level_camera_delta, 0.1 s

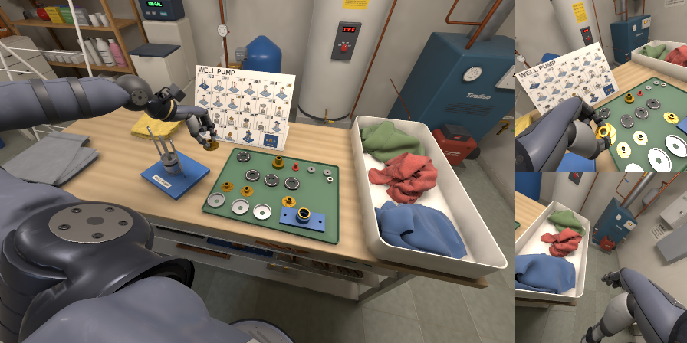R 537 311 107, 0 100 0, 59 0 81, 96, tips 15 -12 123, 21 106 124, 4 106 125, -13 107 122, -28 104 102. L -141 378 476, 34 93 -15, -41 0 -91, 7, tips 15 -30 124, 16 -60 125, 7 -45 62, -10 -43 55, -22 -42 50. Base. Head 36 47. Camera 585, 0 73 68, 100 0 0

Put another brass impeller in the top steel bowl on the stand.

R500500500 L466486509500481501493t501489496i502511496m500500500r500500500l500500500 B500500500 E500500
